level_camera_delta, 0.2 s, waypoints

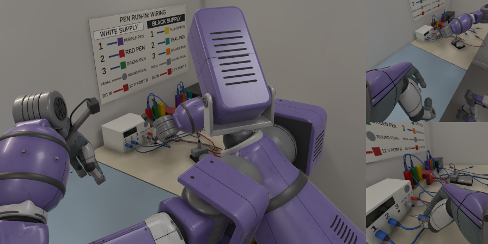R -142 607 1225, -53 76 37, 50 -7 86, 1, tips 17 35 124, 16 57 125, 7 45 63, -10 44 56. L -193 404 636, 43 90 -9, 33 -25 -91, 15, tips 17 -26 107, 17 -68 108, 6 -44 74, -10 -40 66. Base. Camera 1456, -2 40 92, 100 5 0

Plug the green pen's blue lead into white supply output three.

R477508517493515505499t501517494i503483493m500500500r500500500 L499500500500501500499t500500500i500500500m500500500r500500500 B500500500
